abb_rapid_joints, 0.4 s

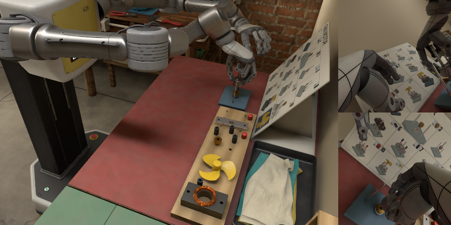R joints 96 15 -86 89 57 -80 94, 660 168 93, 1 -5 -100, 100 7 1, 27, tips 15 28 134, 26 72 135, 7 72 135, -11 47 60. L joints 26 69 -18 102 124 -27 -42, 690 326 119, 45 -58 -69, -54 43 -72, 39, tips 14 -23 134, 25 -79 136, 7 -79 135, -11 -80 132. Torso joints 558. Base. Camera 785 -778 677, -30 72 -63, 92 39 1
T_ROB_R: MoveAbsJ [95.8,15.5,-86.3,89.1,57.0,-80.0,94.3], vmax, fine, tool0;
T_ROB_R: g_MoveTo 27.3;
T_ROB_R: Set_thumb [15.0,28.4,133.6];
T_ROB_R: Set_index [26.0,71.5,135.3];
T_ROB_R: Set_middle [6.6,72.3,135.3];
T_ROB_R: Set_ring [-10.7,47.0,60.2];
T_ROB_L: MoveAbsJ [26.0,68.6,-18.0,102.1,124.0,-27.2,-42.5], vmax, fine, tool0;
T_ROB_L: g_MoveTo 39.4;
T_ROB_L: Set_thumb [14.1,-23.1,134.2];
T_ROB_L: Set_index [25.1,-78.9,135.6];
T_ROB_L: Set_middle [6.8,-78.6,135.3];
T_ROB_L: Set_ring [-11.3,-79.6,131.6];
Set_torso [558.4];
Set_base [0.0,0.0,0.0];

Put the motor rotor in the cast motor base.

T_ROB_R: MoveAbsJ [95.3,15.5,-86.5,89.2,56.4,-79.8,94.7], vmax, fine, tool0;
T_ROB_R: g_MoveTo 12.5;
T_ROB_R: Set_thumb [13.9,47.3,128.7];
T_ROB_R: Set_index [24.7,61.5,132.6];
T_ROB_R: Set_middle [6.5,62.8,132.2];
T_ROB_R: Set_ring [-10.6,47.1,60.2];
T_ROB_L: Set_thumb [14.4,-23.4,134.2];
T_ROB_L: Set_middle [6.7,-78.8,135.3];
Set_base [0.0,0.1,0.0];
